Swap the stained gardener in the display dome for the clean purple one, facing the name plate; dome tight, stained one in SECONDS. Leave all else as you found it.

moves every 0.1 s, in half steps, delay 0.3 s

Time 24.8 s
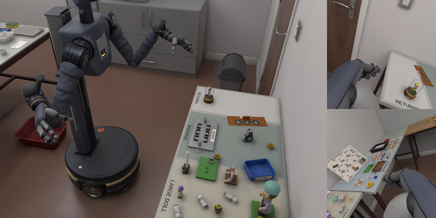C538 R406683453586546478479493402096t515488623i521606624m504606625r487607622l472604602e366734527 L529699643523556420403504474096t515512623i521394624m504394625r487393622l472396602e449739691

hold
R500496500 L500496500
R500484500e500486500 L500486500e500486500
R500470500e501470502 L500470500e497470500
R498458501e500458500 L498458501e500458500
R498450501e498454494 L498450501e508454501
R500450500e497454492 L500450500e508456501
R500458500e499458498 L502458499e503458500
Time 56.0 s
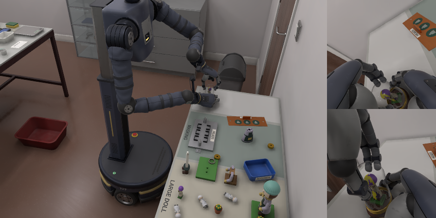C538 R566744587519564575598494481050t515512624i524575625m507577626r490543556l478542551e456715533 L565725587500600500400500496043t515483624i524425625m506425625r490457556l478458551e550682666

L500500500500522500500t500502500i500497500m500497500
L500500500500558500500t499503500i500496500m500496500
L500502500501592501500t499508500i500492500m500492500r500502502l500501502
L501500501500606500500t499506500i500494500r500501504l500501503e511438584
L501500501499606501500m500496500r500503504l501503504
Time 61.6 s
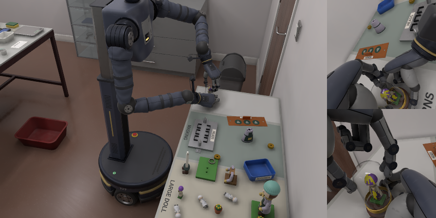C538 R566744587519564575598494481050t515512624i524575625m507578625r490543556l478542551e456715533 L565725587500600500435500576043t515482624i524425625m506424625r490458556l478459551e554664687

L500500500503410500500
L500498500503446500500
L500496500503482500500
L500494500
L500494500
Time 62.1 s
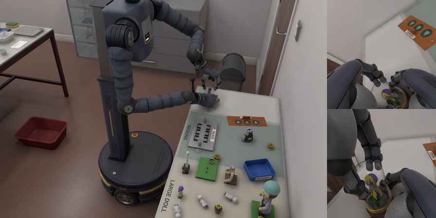C538 R566744587519564575598494481050t515512624i524575625m507578625r490543556l478542551e456716533 L566725587500600499400500496043t515483624i524425625m506424626r490458556l478459551e551681667

L501496499
L501498499
hold
hold
hold
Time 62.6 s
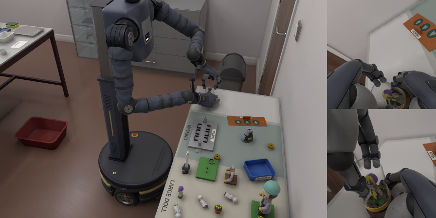C538 R566744587519564575598494481050t515512624i524575625m507578625r490543556l478542551e456716533 L566724587500600500400500495043t515483624i524425625m506424626r490458556l478459551e551681666

R500500500500500500500
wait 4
Rt501510499i499496499m500494499 L500484500
Rt500501500i500499500m500499500 L500466500
Rt500499500i500501500m500501500 L500454500500502500500
Rt500498500i500503500m500503500 L500450500500504500500
Rt500497500i500504500m500504500 L500450500
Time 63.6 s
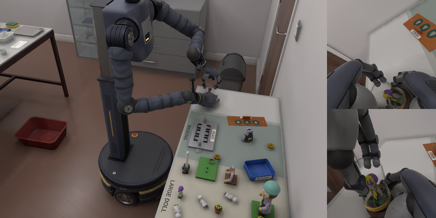C538 R566744587519564575598494481050t515511624i524575625m507577625r490543556l478542551e456716533 L566722587500600500400500495043t515483624i524426625m506424626r490458556l478459551e551680666

R500496500499500501500t500494500i500510500m500509500r500499502l500499501 L500452500500502500500
R500474500493500507500t500496500i500509500m499510500r500497503l501498503e509498492 L499454499e513476494
R499452499487500509500t500499500m499506500r500497504l501498506e518496487 L500460500500502500500
R500442497484500509500m500501500r500499506l500500504e525494480 L500478500
R500442497485500508500m500499500l500500502e529494482 L500494500
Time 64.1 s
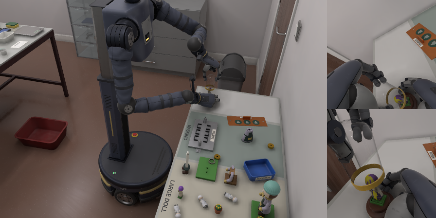C538 R566743587518565574598495481063t515505624i524583626m507585625r490542557l478541552e457715532 L566708587500600500400500498043t515483624i524426625m506424626r490458556l478459551e555674665

R501448499487500506500t500501500r500500502l500500502e529496493
R500456500490500507500r500500502e524498500
R499474501494500503500r500500502l500500502e515498502
hold
R500500500r500500501
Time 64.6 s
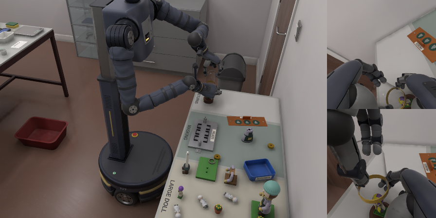C538 R566730586514575565598499481067t515506624i524587625m506588625r490540563l478540557e462714529 L566704587500600500400500499043t515483624i524426625m506424626r490458556l478459551e556673664

Rr500500501l501500501
hold
Lt501471492r500499500l500499500
Rl500499500 L499498501
hold
hold
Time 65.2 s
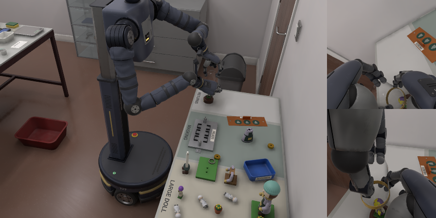C538 R565727586513576563598500480066t515506624i524587625m506588625r490540566l479540559e464714529 L566704587500600500400500499043t515483624i524426625m506424626r490458556l478459551e556673664

hold
Rt500506500i500495500m500495500 L521502524503504500500t502476495i499511498m500513496
L540506545503510500500t501480496i499510498m500511497
Rt500506500i500495500m500495500 L544508552506530503500t501482496i499508498m500510497
Rt500505500i500495500m500495500 L540508550512552505500t501484497i499507499m500509498
Rt500504500i500495500m500495500 L536504546517562504500t501485498
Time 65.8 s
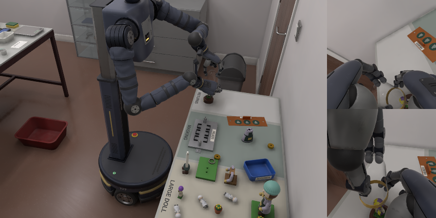C538 R565727586513576563598500481064t515507624i524586625m506587625r490540566l479539559e464714529 L567704589500600501400500500043t514482624i524426625m506424626r490457556l478458551e556672667

Rt500504500i500495500m500495500 L531504540518566502500t501486498i499506499
Rt500504500i500495500m500495500 L526504538517566501500t501486498m500508498e488458562
Rt500504500i500495500m500495500 L525504540516564499500t501486498i499505499
Rt500504500i500495500m500495500 L523506544516564497500t501487498
Rt500504500i500495500m500495500 L522506545516566494500
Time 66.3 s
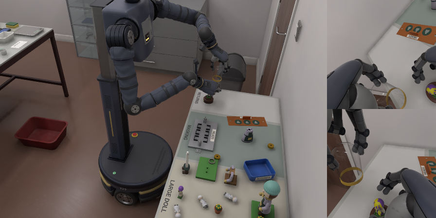C538 R565727586513576563598500481048t515515624i524577625m506578626r490540566l479539559e464714529 L578706602500599513411494545044t514484624i524426625m507424626r490457556l478458551e554664688

Rt500504500i500495500m500495500 L520504544516566491500
Rt500504500i500495500m500495500 L518504543515564489500
Rt500504500i500495500m500495500 L517506546513564488500
Rt500504500i500495500m500495500 L516506548512566486500
Rt500504500i500495500m500495500 L515506549511566485500
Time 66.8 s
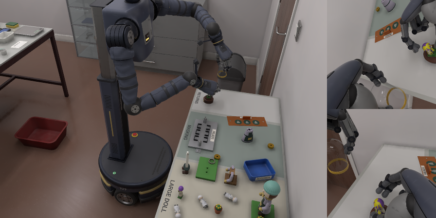C538 R565727586513576563598500481034t515521624i524570625m506570626r490540566l479539559e464714529 L585707615516596524453486587044t514484624i524425625m507424626r490457556l478458551e549655702

Rt499504500i500495500m500495500 L515506549508564485500
Rt499504500i500495500m500494500 L513506547507564483500
R500498500t500504500i500495500m500494500 L510506547505562485500
R500496500t501500500i500494500m500494500 L508506541504554486500
R500494500t500500499i500496500m500500499 L508504533501544489500
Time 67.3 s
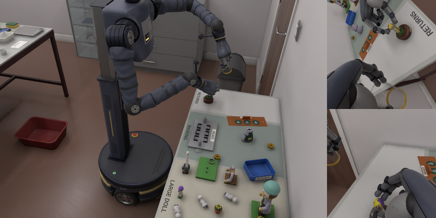C538 R565727586513576563598500481020t515527624i524562625m506562626r490540566l479539559e464714529 L591708627542589516509478597044t514484624i524425625m507424626r490457556l478458551e541650713

R500488500t500507498i499498499m500498498 L507504526500534492500
R500480500t501513497i499498498m500497497r500500497l500501498 L505502520500526492500
R500468500t501513497i499497498m500495498l501500497 L502500511500516494500e496494504
R500462500t501509499r500500497l501501497 Le501490501
R499476499r500500497l501501498 L500500500
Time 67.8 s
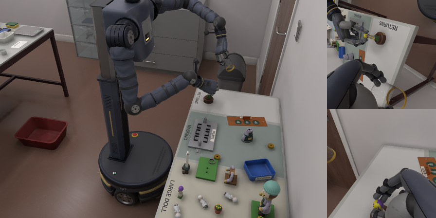C538 R565725586513576563598500481016t515527624i524557626m506559625r490540566l479539559e465714529 L594710637555583495549473583044t514484624i524425625m507424626r490457556l478458551e535648720

Rt501508498r500500497l500500498
R500498500t501509498r500500497l500500498 Lt502488498m499507498
Rr500500497l500500498
R502498496t500510498l500501498
R506488473500506500500t500510497r500501497l500501498 Lm500507498
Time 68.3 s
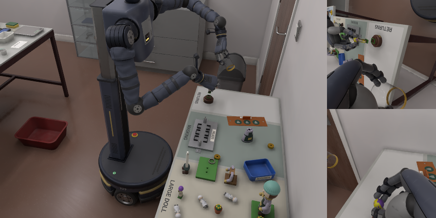C538 R565719586513576563598500480014t515529625i524558625m506559625r490540561l479540555e467714529 L594710638557582491554471579044t514484624i524425625m507424626r490457556l478458551e534646720

R514476447500514500500l500501498
R518468424500520500500
R523466409500522500500t501510497i499495498r499501499l500501499 Lt499487498
R526468404500524500500t501511497
R526470401500524500500r499501499
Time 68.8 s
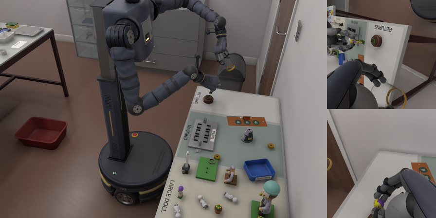C538 R568715578517576562596500474014t515529624i524558625m506559625r491541557l478541552e468713526 L594710638557582491554471579044t516484624i524425625m506424625r490457556l478458551e534646720

R526476401500524500500r500502499
R526484401500526500500m499494498
R526490398500526500500t501512497
R526496398499526501500
R526498398500526500500
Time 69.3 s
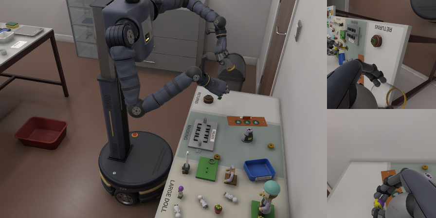C538 R575707553529576558589500454014t515529624i524558625m506559625r490542556l478542551e470711520 L594710638557582491554471579044t514484624i524425625m506424625r490457556l478458551e534646720

R526498398500526500500
R526500398500526500500
R528500399499526499500e515484481
R528500399497526500500e518484481
R526502398499528501500e523484484
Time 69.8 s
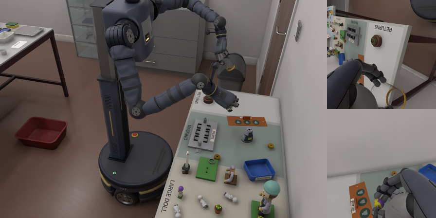C538 R583706521543576548573501432014t515529624i524558625m506558625r490543556l478542551e473707514 L594710638557582491554471579044t514484624i524425625m506424625r490457556l478458551e534646720

R526504401500528500500
R526506401500526500500
R526514401499526499500
R528520402499526499500
R527528405500524500500
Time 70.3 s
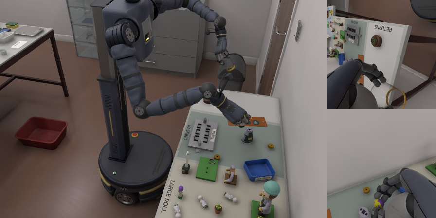C538 R591707495553576536556501417014t515529624i524558625m506558625r490543556l478542551e478703510 L594710638557582491554471579044t514484624i524425625m506424625r490457556l478458551e534646720

R526534406500524500500
R523536418499522501500
R521534430497520500500
R516530443499516499500
R512524457500512500500
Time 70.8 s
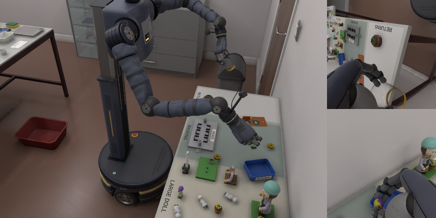C538 R599714465561576522533501406014t515529624i524558625m506558625r490543556l478542551e490696507 L594710638557582491554471579044t514484624i524425625m506424625r490457556l478458551e534646720

R505512476t500511497
R502504493
R500500500497502500500
hold
hold
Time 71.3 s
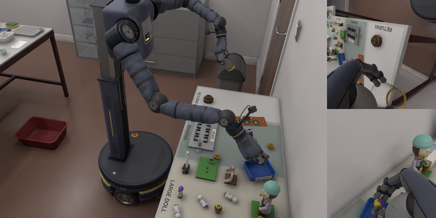C538 R603720453562577515523501403014t515529624i524558625m506558625r490543556l478542551e495692506 L594710638557582491554471579044t514484624i524425625m506424625r490457556l478458551e534646720

R498528507
R496552514
R497552511
R498540504
R499528501
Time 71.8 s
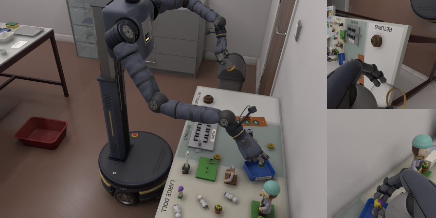C538 R603724454563577514522500403014t515529624i524558625m506558625r490543556l478542551e494694508 L594710638557582491554471579044t514484624i524425625m506424625r490457556l478458551e534646720

R500520500
R500510500
hold
hold
hold
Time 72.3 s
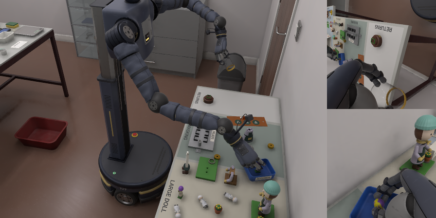C538 R602733455563577514522499403013t515529624i524558625m506558625r490543556l478542551e495694509 L594710638557582491554471579044t514484624i524425625m506424625r490457556l478458551e534646720

Rt500506499i499497499m500497499 Lt499488498
Rt499500500i500499500m500499500
Rt500498500i500502500m500502500
Rt500498500i500503500m500503500
Rt500497500i500504500m500504500
Rt500493500i500510500m500510500r500499502l500499501
